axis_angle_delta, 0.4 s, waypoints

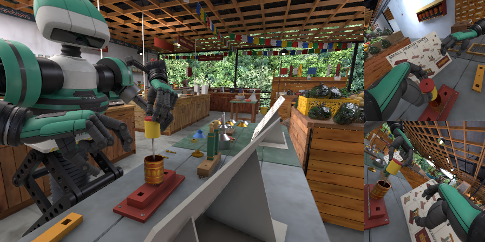R 461 -241 197, 37 45 -81, 52 62 59, 56, tips 15 12 124, 24 82 125, 6 83 125, -10 40 66, -21 39 60. L 425 -33 237, -2 -39 -92, -85 49 -19, 37, tips 15 -19 124, 24 -72 126, 6 -70 125, -10 -43 56, -22 -42 51. Base. Camera 730 -495 336, -41 89 -19, 91 42 1

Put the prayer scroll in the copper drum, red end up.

right position: 0.0 0.0 0.0; gripper: 5.7; thumb: 0.0 0.0 0.0; index: 0.0 0.0 0.0; middle: 0.0 -0.1 0.0; ring: 0.0 -0.1 0.0; little: 0.0 0.0 0.0
left position: 0.4 -0.2 -5.6; rotation: -0.15 -0.98 -0.16 0.8; gripper: 2.2; thumb: 0.1 -1.4 -0.2; index: -0.1 0.7 -0.1; middle: 0.0 0.5 -0.2; ring: 0.0 0.0 0.0; little: 0.1 0.1 0.0
base: 0.0 0.0 0.0
